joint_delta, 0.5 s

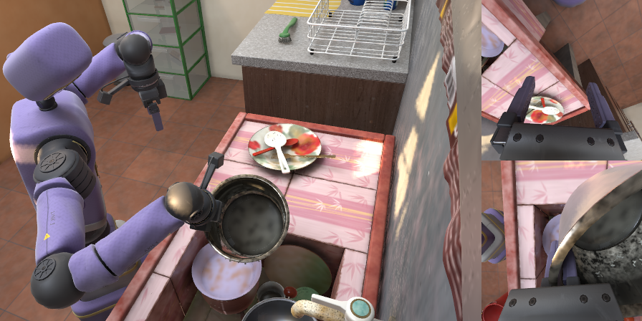R joints 107 102 -86 114 114 -76 141, 314 -308 132, 34 43 -84, 78 -63 0, 3. L joints 116 11 -68 103 113 -109 99, 277 -25 219, 0 0 -100, 0 100 0, 68. Torso joints 256. Camera 207 -798 721, 26 70 -67, 91 -41 -8

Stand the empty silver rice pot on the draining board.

R531150465250364379516497 L503501498502504503501500
